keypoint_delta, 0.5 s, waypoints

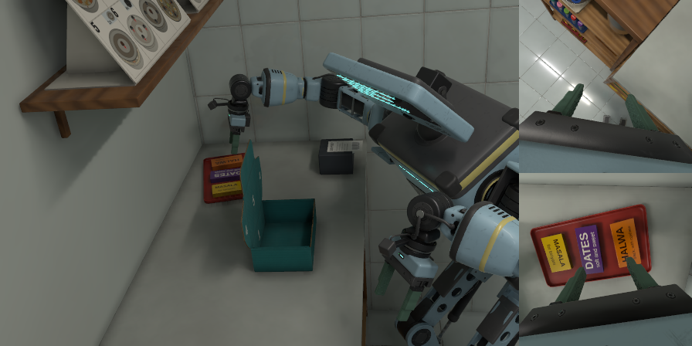R -197 939 1912, -24 97 -4, -12 1 99, 73. L 168 868 984, -39 91 -14, -35 0 94, 77. Base. Camera 1862, -6 48 87, 99 11 0

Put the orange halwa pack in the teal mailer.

R458509546502501502502500502 L500500500501501500500500500 B500500500
